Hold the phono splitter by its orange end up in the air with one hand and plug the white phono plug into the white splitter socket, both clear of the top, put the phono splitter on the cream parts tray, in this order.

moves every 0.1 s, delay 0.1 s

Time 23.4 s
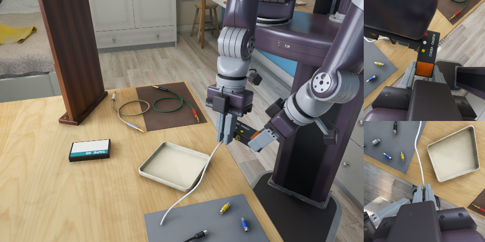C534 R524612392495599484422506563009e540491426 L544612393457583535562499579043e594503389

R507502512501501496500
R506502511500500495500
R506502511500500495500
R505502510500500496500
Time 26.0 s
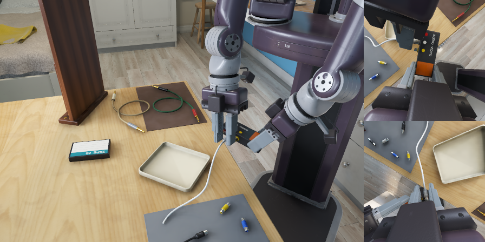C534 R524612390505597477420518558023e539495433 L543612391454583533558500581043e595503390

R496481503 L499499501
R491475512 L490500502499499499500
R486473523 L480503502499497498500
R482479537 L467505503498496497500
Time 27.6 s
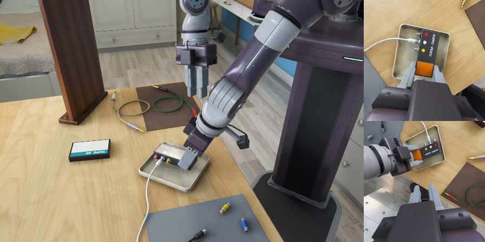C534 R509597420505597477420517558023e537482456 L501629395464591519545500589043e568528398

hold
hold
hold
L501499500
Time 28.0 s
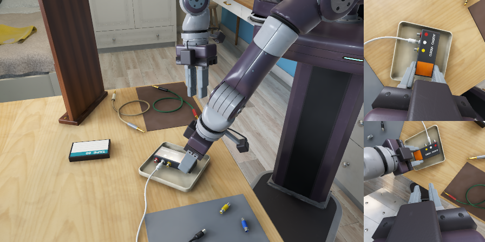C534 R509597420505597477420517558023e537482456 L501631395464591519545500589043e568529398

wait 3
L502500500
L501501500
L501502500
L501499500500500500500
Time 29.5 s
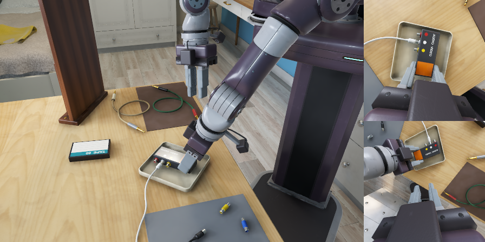C534 R509597420505597477420517558023e537482456 L501632394464591519545500589056e568530398

hold
hold
L501494500
L501486500
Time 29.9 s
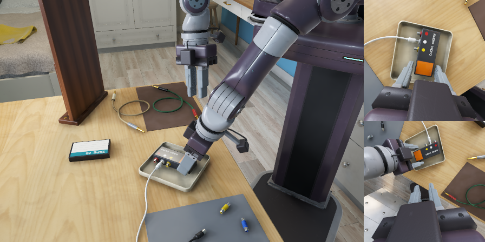C534 R509597420505597477420517558023e537482456 L501631394464591519545499589056e568529398

L500477500
L500471501
L501467501
L501464500
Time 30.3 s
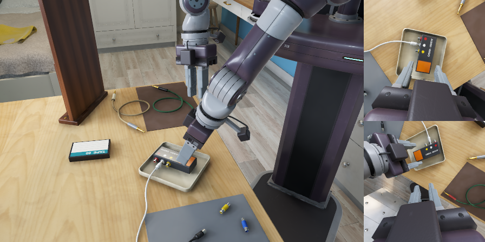C534 R509597420505597477420517558023e537482456 L501621395464591519545500589056e569522399

L500468500
L501477500
L501486500
hold
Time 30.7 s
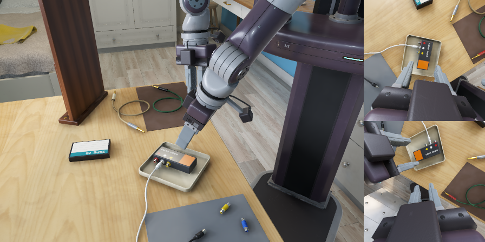C534 R509597420505597477420517558023e537482456 L501610395464591519545500589056e571512399

hold
hold
hold
hold
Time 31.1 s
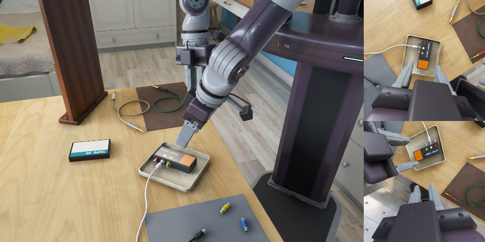C534 R509597420505597477420517558023e537482456 L501609395464591519545499589056e571511399

hold
hold
hold
hold
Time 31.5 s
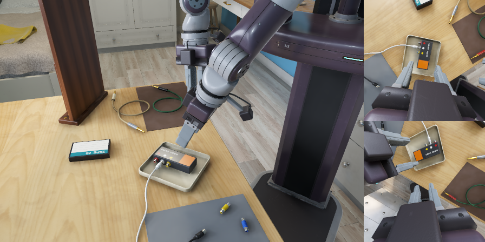C534 R509597420505597477420517558023e537482456 L501609395464591519545499589056e571511399

done
